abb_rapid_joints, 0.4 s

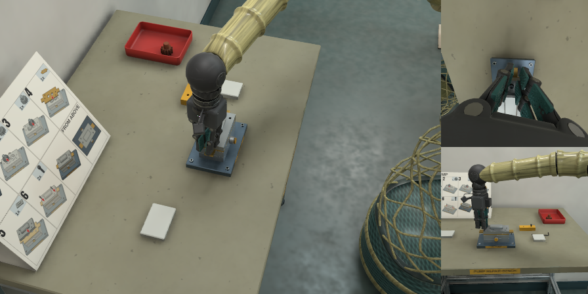R joints 114 1 60 60 126 79 -6, 886 139 95, 0 -1 -100, 82 -57 0, 14. Torso joints 505. Camera 931 1039 1132, -6 -65 -76, -100 8 0
MoveAbsJ [114.1,1.1,59.9,60.5,125.9,79.3,-5.9], vmax, fine, tool0;
g_MoveTo 14.2;
Set_torso [504.5];

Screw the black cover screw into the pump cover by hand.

MoveAbsJ [111.9,4.0,66.8,64.7,118.7,81.4,-53.4], vmax, fine, tool0;
